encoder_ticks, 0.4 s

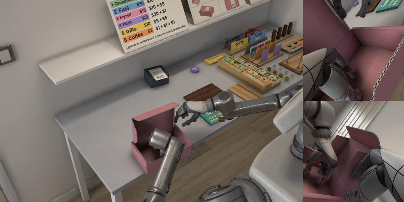R joints 43 55 -66 94 -31 6 94, 657 -107 124, 34 45 -83, 49 66 56, 17, tips 15 27 135, 17 73 135, 7 47 80, -11 43 72. L joints 34 21 -46 99 25 -70 25, 638 22 19, 1 0 -100, -83 56 -1, 14, tips 15 -30 134, 17 -73 135, 7 -47 80, -11 -43 71. Torso joints 704. Base. Camera -199 664 1198, 63 -45 -63, -60 -80 -3
2533,2676,1300,3120,1699,2113,3119,17,15,27,135,17,73,135,7,47,80,-11,43,72,2440,2282,1528,3170,2328,1249,2335,14,15,-30,134,17,-73,135,7,-47,80,-11,-43,71,704,0,0,2048

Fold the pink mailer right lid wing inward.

2617,2645,1165,3178,1716,1789,3210,20,15,26,134,16,79,135,7,47,79,-11,43,71,2436,2276,1520,3144,2329,1259,2330,43,12,-15,135,14,-99,136,7,-47,80,-11,-43,72,703,0,0,2048
